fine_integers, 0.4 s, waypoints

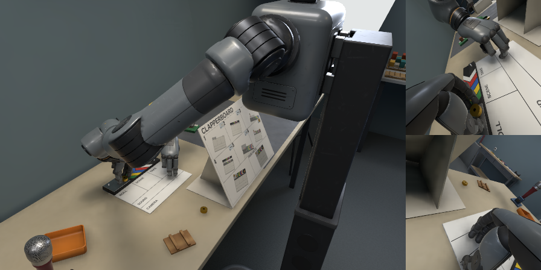R 427 -15 20, -1 0 -100, -50 87 0, 34, tips 17 21 123, 26 71 124, 6 72 124, -13 40 66. L 535 147 41, -1 2 -100, -21 98 2, 29, tips 16 -24 124, 26 -69 125, 6 -69 124, -13 -42 59. Base. Camera -114 779 711, 41 -77 -49, -87 -49 4
42689,-1481,1960,8066,-30297,-20,3372,1692,2094,12289,2570,7072,12437,560,7162,12395,-1309,3998,6634,53497,14707,4102,3260,-31191,-296,2902,1615,-2351,12397,2556,-6938,12481,560,-6868,12447,-1343,-4187,5855,0,0,0

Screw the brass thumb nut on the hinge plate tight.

42661,-1609,1456,8067,-30286,-87,3458,1590,2094,12424,2573,7235,12412,560,7189,12468,-1315,3997,6646,53558,14180,4100,13436,-28425,-155,3412,1623,-2004,12393,2591,-7201,12458,560,-7220,12405,-1333,-4040,6585,46,1,-7
